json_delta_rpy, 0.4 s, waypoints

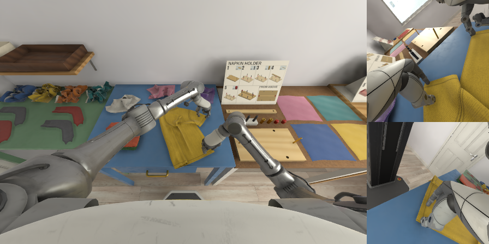R 400 -146 799, 0 0 -100, -38 92 0, 19, tips 15 26 134, 17 75 135, 7 47 80, -11 44 72. L 648 -132 798, -1 0 -100, 21 98 0, 19, tips 14 -26 135, 16 -75 136, 7 -47 80, -11 -43 71. Base. Head 0 54. Camera 129 -2 1450, 58 0 -81, 0 -100 0

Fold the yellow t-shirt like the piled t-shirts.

{"right": {"position": {"x": 0.0, "y": 0.0, "z": -1.8}, "thumb": {"thumb_x": -0.5, "thumb_y": -1.1, "thumb_z": -0.1}, "index": {"index_x": 0.0, "index_y": 0.7, "index_z": 0.6}, "middle": {"middle_x": -0.9, "middle_y": 0.1, "middle_z": 0.2}, "ring": {"ring_x": 0.0, "ring_y": 0.0, "ring_z": 0.1}}, "left": {"position": {"x": 0.4, "y": 0.6, "z": -1.9}, "thumb": {"thumb_x": 0.0, "thumb_y": 0.0, "thumb_z": -1.0}, "index": {"index_x": 0.0, "index_y": 0.6, "index_z": -0.1}, "middle": {"middle_x": -0.1, "middle_y": 0.0, "middle_z": 0.4}, "ring": {"ring_x": 0.0, "ring_y": 0.0, "ring_z": -0.1}}, "base": {"forward": -0.1, "left": 0.0, "turn_left": 0.0}}
